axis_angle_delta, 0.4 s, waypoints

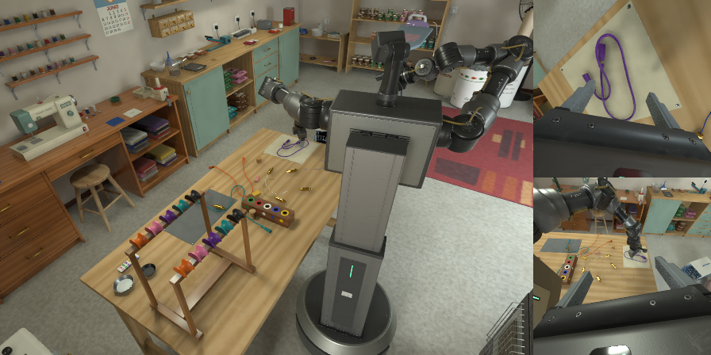R 328 60 567, 20 85 -50, 96 -7 27, 110. L 565 463 96, 32 15 -93, -76 -54 -35, 90. Base. Camera -1040 -24 1112, 72 32 -61, 38 -93 -5

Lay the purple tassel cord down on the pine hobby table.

right position: 0.0 0.0 0.0
left position: -2.2 -1.0 6.3; rotation: 0.08 0.99 0.09 0.3; gripper: 9.3
base: 0.0 0.0 0.0
